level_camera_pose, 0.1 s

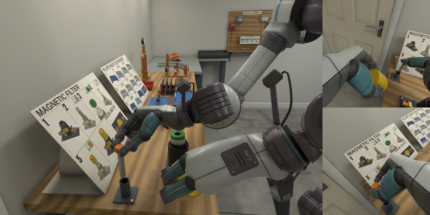R -110 292 452, -71 56 -43, -52 0 85, 10, tips 22 37 153, 24 78 155, 9 56 79. L 42 278 313, -29 77 57, 89 0 45, 50, tips 21 -23 153, 30 -92 154, 5 -94 155. Base. Camera 457, -1 39 92, 100 3 0
R472573363429556457448500585010t500500500i500500500m500500500 L511570328471577557589500545050t500500500i500500500m500500500 B500500500

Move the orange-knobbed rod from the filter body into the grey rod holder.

R472573363429556457448500585000t501507499i501494499m500500501 L511570328471577557589500545035t501481497i500509498m501507498
